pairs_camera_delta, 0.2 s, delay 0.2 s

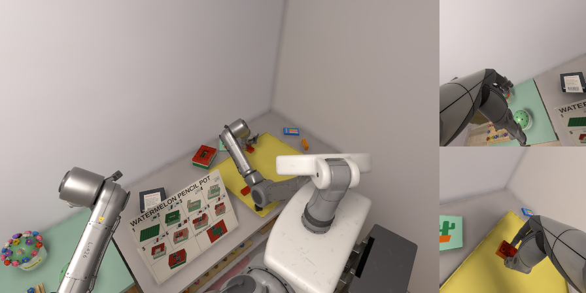R 159 -1 1501, 1 74 68, 68 -50 53, 15, tips 15 28 134, 16 70 135, 7 48 68, -11 47 60. L -383 187 797, 1 73 68, 79 41 -46, 104, tips 9 10 133, 25 -112 135, 6 -113 135, -11 -113 131. Base. Camera 1913, -1 -73 -68

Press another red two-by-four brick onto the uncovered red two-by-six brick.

R: position x=-97 y=-11 z=+5 rotation rx=+0.0 ry=-7.0 rz=-6.0 grip=-15 thumb thumb_x=+2 thumb_y=+26 thumb_z=-8 index index_x=+4 index_y=-23 index_z=-9 middle middle_x=+0 middle_y=+0 middle_z=+0 ring ring_x=+0 ring_y=-1 ring_z=+0 | L: position x=+0 y=+0 z=+0 rotation rx=+0.1 ry=+0.0 rz=+0.0 | base forward=+0 left=+0 turn_left=+0.0
